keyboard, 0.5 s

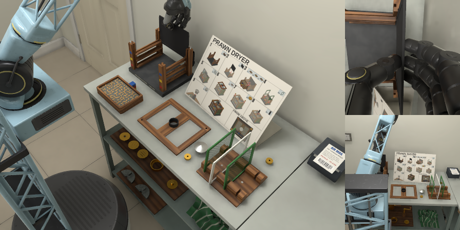R 6 819 1298, -10 96 27, 75 -11 65, 0, tips 0 -12 175, 30 9 177, 0 9 177, -30 9 178. Camera 1066, 0 74 67, 100 0 0

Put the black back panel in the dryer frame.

> f68 s1
